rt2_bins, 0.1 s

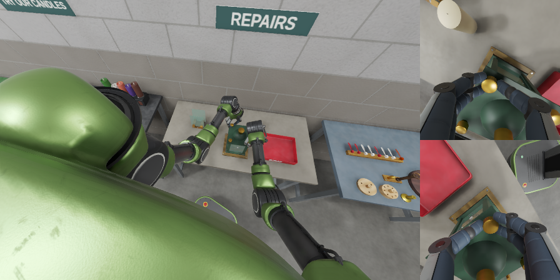R 589 50 200, -9 2 -100, -98 16 9, 14, tips 0 -17 144, 12 13 145, -12 14 146. L 653 215 200, -8 6 -100, 73 -68 -9, 14, tips 0 17 144, 12 -14 146, -12 -14 146. Base. Camera 92 36 1018, 40 26 -88, 54 -84 0

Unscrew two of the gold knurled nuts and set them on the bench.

0 128 129 128 128 128 145 255 128 128 128 128 128 128 128 128 128 128 128 128 129 127 153 255 128 128 128 128 128 128 128 128 128 128 128 128
